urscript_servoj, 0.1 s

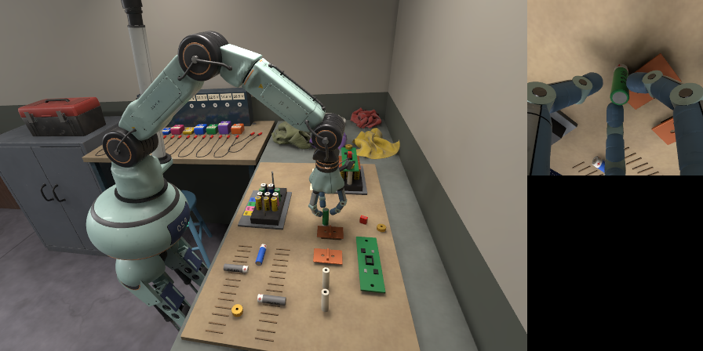R joints 3 39 84 7 52 65, 558 -7 926, -2 9 -100, 30 -95 -9, 27, tips 0 -22 146, 18 11 147, -19 11 146. Torso joints 288. Base. Camera 570 -714 1455, -22 84 -50, 97 20 -9
servoj([0.0527, 0.6793, 1.4602, 0.1232, 0.9087, 1.1319])
rq_move(207)
set_thumb([0.000, -0.022, 0.146])
set_index([0.018, 0.011, 0.147])
set_middle([-0.019, 0.011, 0.146])
set_torso([0.288])
set_base([0.000, 0.000, 0.0000])

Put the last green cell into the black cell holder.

servoj([0.0168, 0.6601, 1.4911, 0.0115, 0.8581, 1.2369])
rq_move(223)
set_thumb([0.000, -0.018, 0.146])
set_index([0.014, 0.009, 0.146])
set_middle([-0.014, 0.009, 0.146])
